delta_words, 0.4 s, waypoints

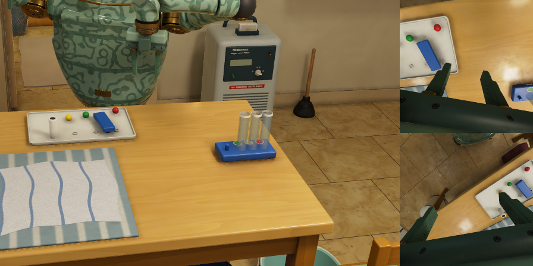R -457 634 1904, 0 100 0, 99 0 -14, 110. L -104 762 1779, 0 100 -1, 100 -1 -10, 53. Base. Camera 938, 3 47 88, 100 -7 0

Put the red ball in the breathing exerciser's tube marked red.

R right 0 L left 90 down 83 away 51 ccw 2 close 21 B500500500
